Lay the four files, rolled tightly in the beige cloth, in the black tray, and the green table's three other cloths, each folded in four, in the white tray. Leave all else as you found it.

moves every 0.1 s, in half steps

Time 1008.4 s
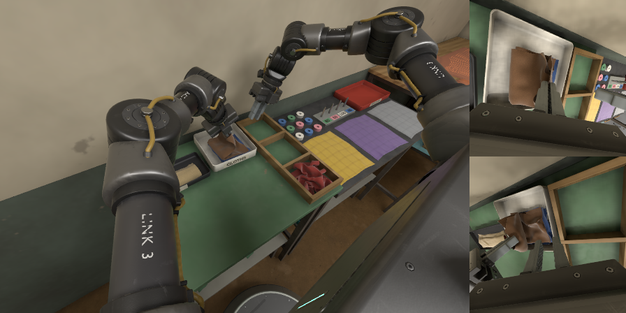C548 R523623410466592482579538548019e597541388 L500630396524587543578456544003e468557307

L520524510504500498500
L518524509504500498500
L515522507502498497500
L515524507502498497500
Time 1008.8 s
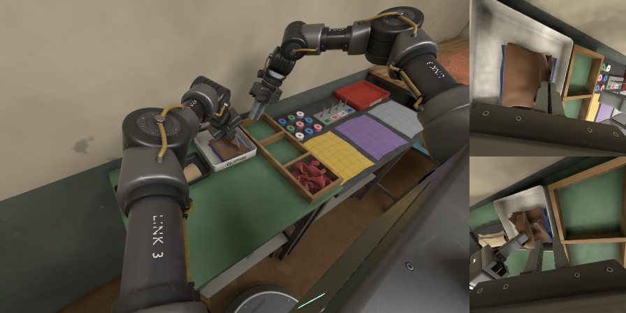C548 R523623410466592482579538548019e597541388 L504636398526586544577454544003e472562308

L513524506502498497500
L511524505502498497500
L511520505
L507514504
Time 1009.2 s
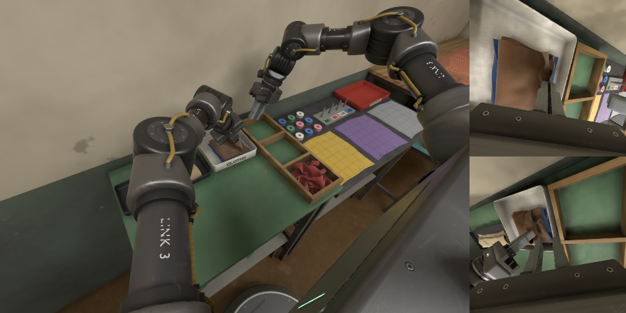C548 R523623410466592482579538548019e597541388 L506640399527585546576452544003e474566308

L503508502
hold
hold
L500500500501500498510
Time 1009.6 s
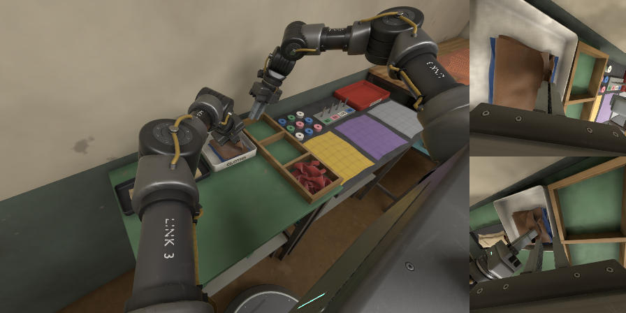C548 R523623410466592482579538548019e597541388 L507642400527585546576452544003e476567308

L502502501501500498511
L504502500502500497500
L504502500
L503500502
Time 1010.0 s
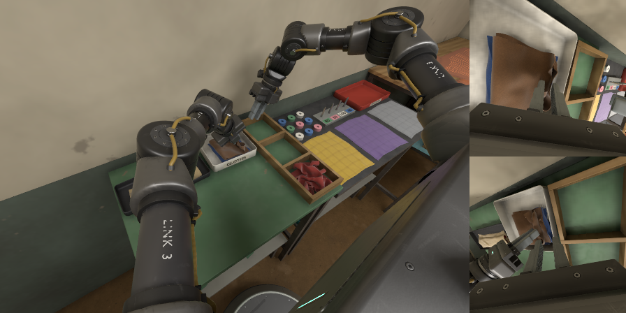C548 R523623410466592482579538548019e597541388 L508642400529584547575450544014e475568308

L503500502501500498504
L503500502502500497500
L502500501
L505500503502500497500
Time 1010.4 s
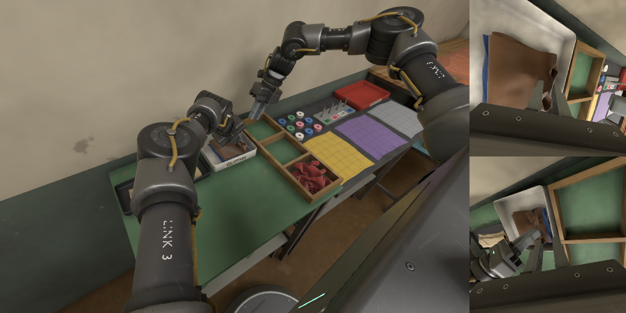C548 R523623410466592482579538548019e597541388 L508642400530583547574448543018e475568308

L510500506504500498500
L513498509505500496500
L515496510507500497500
L512496508505500496500
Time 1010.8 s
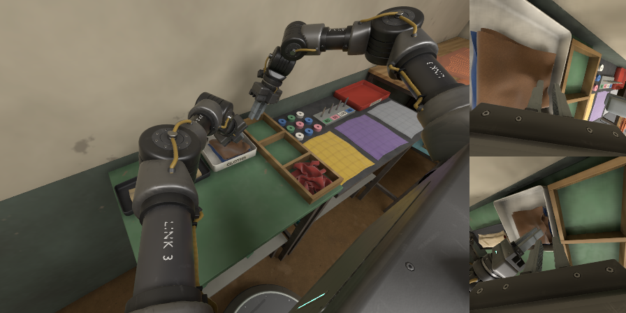C548 R523623410466592482579538548019e597541388 L511642402532580550573445541018e475570308

L508492505
L504482500
L502472497502500501500e487476501
L497464493501500503500e482466498
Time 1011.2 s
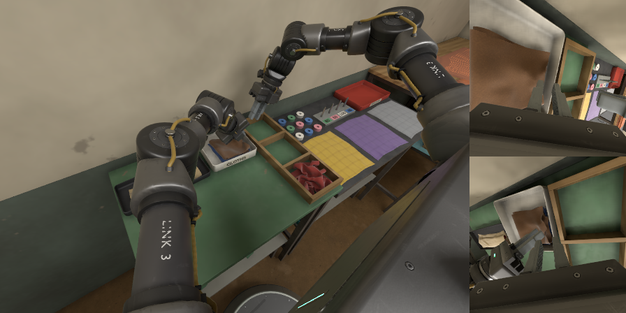C548 R523623410466592482579538548019e597541388 L512639402533579551572444541018e474568308

L491460487498500503500
L481452474493500507500
L470446465489500510500
L468452465488502511500
